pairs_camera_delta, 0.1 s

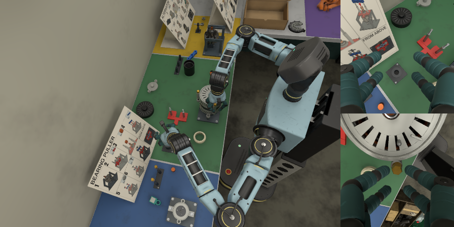R 247 -36 1153, 13 54 83, 99 -16 -5, 21, tips 18 -18 131, 19 19 130, -19 18 131, -19 -18 130. L -28 94 1051, -30 -11 95, 81 -56 19, 47, tips 19 32 131, 19 -32 131, -19 -32 131, -19 32 131. Base. Camera 1198, -12 -46 -88

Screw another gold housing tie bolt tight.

R: position x=+5 y=-2 z=-1 rotation rx=-1.9 ry=-7.1 rz=-13.6 grip=-6 thumb thumb_x=+0 thumb_y=+4 thumb_z=+0 index index_x=+0 index_y=-4 index_z=+0 middle middle_x=+0 middle_y=-4 middle_z=+0 ring ring_x=+0 ring_y=+4 ring_z=+0 | L: position x=+0 y=+0 z=+0 thumb thumb_x=+0 thumb_y=+0 thumb_z=+0 index index_x=+0 index_y=+0 index_z=+0 middle middle_x=+0 middle_y=+0 middle_z=+0 ring ring_x=+0 ring_y=+0 ring_z=+0
